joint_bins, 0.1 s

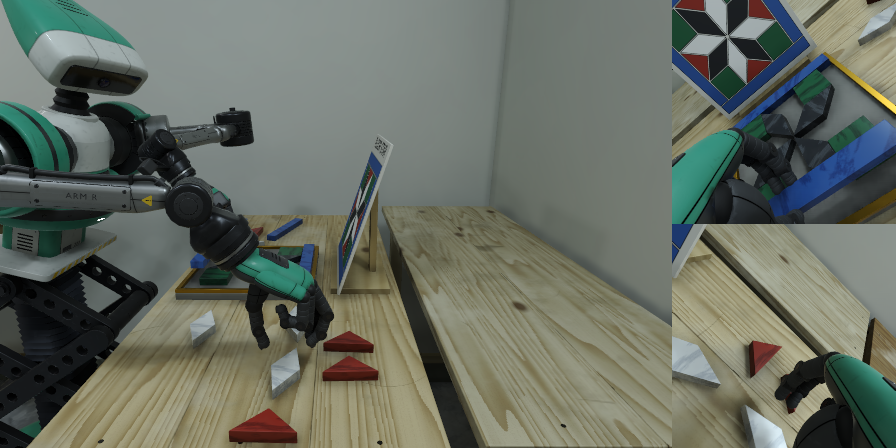R joints -48 102 56 95 92 -46 5, 585 -414 853, 1 0 -100, 98 19 1, 47, tips 15 16 125, 24 78 125, 7 78 125, -10 40 66, -22 40 59. L joints 110 17 -93 128 59 -99 109, 382 -50 870, 0 1 -100, -100 -1 0, 20, tips 15 -30 124, 23 -66 125, 6 -66 125, -10 -42 56, -22 -42 50. Torso joints 154. Base. Camera 652 -926 1155, -1 96 -27, 100 1 0

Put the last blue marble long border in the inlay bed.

127 128 127 127 129 129 127 126 128 128 128 128 128 128 128 128 128 128 128 128 128 128 128 127 123 127 126 127 127 131 15 128 128 128 128 128 128 128 128 128 128 128 128 128 128 128 128 128 128 128
